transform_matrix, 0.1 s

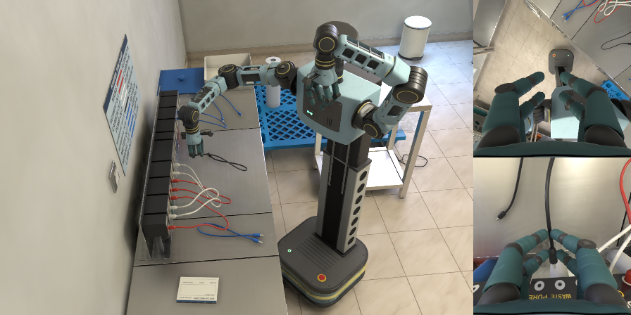R 484 -386 1034, -5 3 -100, 68 73 -1, 2, tips 18 -13 132, 19 5 132, -19 13 131, -19 -12 131. L 318 156 1500, 0 0 -100, 0 -100 0, 22, tips 19 19 131, 19 -19 131, -19 -19 131, -19 19 132. Base. Camera 1258 906 2325, -46 -59 -67, -76 65 -6
right matrix: -0.733 0.679 -0.046 0.484 0.679 0.734 0.026 -0.386 0.051 -0.012 -0.999 1.034; gripper: 0.002; thumb: 0.018 -0.013 0.132; index: 0.019 0.005 0.132; middle: -0.019 0.013 0.131; ring: -0.019 -0.012 0.131
left matrix: 1.000 0.003 -0.002 0.318 0.003 -1.000 -0.001 0.156 -0.002 0.001 -1.000 1.500; gripper: 0.022; thumb: 0.019 0.019 0.131; index: 0.019 -0.019 0.131; middle: -0.019 -0.019 0.131; ring: -0.019 0.019 0.132
base: 0.000 0.000 0.000

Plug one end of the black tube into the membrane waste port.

right matrix: -0.736 0.676 -0.028 0.518 0.676 0.737 0.017 -0.401 0.032 -0.007 -0.999 1.026; gripper: 0.000; thumb: 0.018 0.004 0.125; index: 0.019 -0.017 0.120; middle: -0.019 -0.006 0.122; ring: -0.019 0.008 0.122
left matrix: 1.000 0.003 -0.002 0.317 0.003 -1.000 -0.001 0.156 -0.002 0.001 -1.000 1.500; thumb: 0.019 0.019 0.132
